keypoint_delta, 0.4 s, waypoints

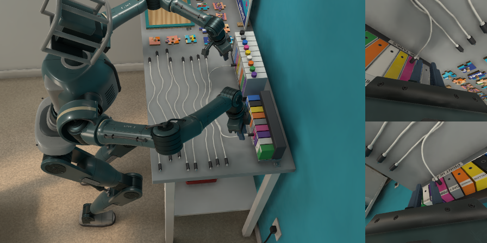R 268 1261 845, 33 94 -10, 31 0 95, 21. L 221 1261 1259, 29 94 18, -53 0 85, 21. Base. Camera 1348, 3 81 58, 100 -3 0

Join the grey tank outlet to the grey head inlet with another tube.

R484501486465500477497500458 L484501515460500512485500538 B500500500
